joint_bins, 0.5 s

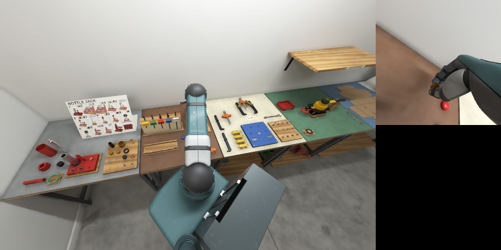R joints 46 66 71 5 0, 563 -497 62, 0 0 -100, 69 -72 0, 11, tips 15 34 125, 21 60 126, 4 60 125. Torso joints 721. Base. Head -46 52. Camera -8 118 866, 43 -44 -79, -72 -70 0

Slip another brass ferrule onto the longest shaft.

115 67 200 118 128 0 128 128 128 128 128 128 128 128 128 128 128 128 128 128 128
